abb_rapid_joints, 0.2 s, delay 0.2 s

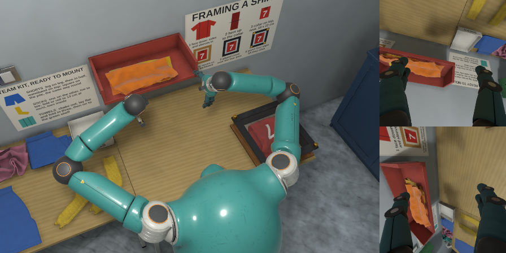R joints 88 59 -46 116 69 -99 -111, 506 -151 401, 61 2 -79, -79 -2 -61, 126, tips 0 -75 146, 12 74 147, -12 74 147. L joints 96 65 -53 115 -105 95 169, 506 168 424, 61 0 -79, -14 98 -11, 126, tips 0 75 145, 12 -74 147, -12 -74 147. Torso joints 486. Base. Camera -374 307 1491, 53 -25 -81, -41 -91 1
T_ROB_R: MoveAbsJ [88.0,58.8,-45.6,116.2,68.7,-99.2,-111.4], vmax, fine, tool0;
T_ROB_R: g_MoveTo 126.1;
T_ROB_R: Set_thumb [0.0,-75.4,145.6];
T_ROB_R: Set_index [11.5,74.2,146.8];
T_ROB_R: Set_middle [-11.5,74.2,146.5];
T_ROB_L: MoveAbsJ [96.1,64.8,-53.2,115.0,-105.2,94.6,169.4], vmax, fine, tool0;
T_ROB_L: g_MoveTo 126.1;
T_ROB_L: Set_thumb [0.0,75.0,145.4];
T_ROB_L: Set_index [11.5,-74.3,146.6];
T_ROB_L: Set_middle [-11.5,-74.0,146.7];
Set_torso [485.9];
Set_base [0.0,0.0,0.0];

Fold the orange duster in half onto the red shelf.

Stop;
